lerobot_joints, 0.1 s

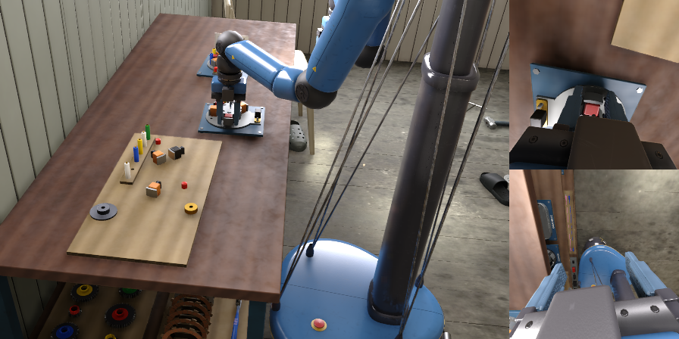R joints 71 -7 121 0 -114 0, 178 -493 108, 0 0 -100, -94 -33 0, 94. L joints -38 15 82 0 -97 138, 434 -57 38, 0 1 -100, 99 17 0, 37. Torso joints 718. Base. Camera 111 1288 783, 14 -82 -55, -98 -21 5
{"right_j1.pos": 70.6, "right_j2.pos": -7.5, "right_j3.pos": 121.0, "right_j4.pos": 0.0, "right_j5.pos": -113.8, "right_j6.pos": 0.3, "right_grip.pos": 100, "left_j1.pos": -37.7, "left_j2.pos": 14.8, "left_j3.pos": 81.9, "left_j4.pos": -0.2, "left_j5.pos": -97.0, "left_j6.pos": 137.6, "left_grip.pos": 39, "t1.pos": 718.4, "forward.pos": 0.0, "left.pos": 0.0, "turn_left.pos": 0.0}

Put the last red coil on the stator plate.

{"right_j1.pos": 70.6, "right_j2.pos": -7.5, "right_j3.pos": 121.0, "right_j4.pos": 0.0, "right_j5.pos": -113.8, "right_j6.pos": 0.3, "right_grip.pos": 100, "left_j1.pos": -37.7, "left_j2.pos": 14.8, "left_j3.pos": 81.9, "left_j4.pos": -0.2, "left_j5.pos": -97.0, "left_j6.pos": 137.5, "left_grip.pos": 45, "t1.pos": 718.4, "forward.pos": 0.1, "left.pos": 0.0, "turn_left.pos": 0.0}
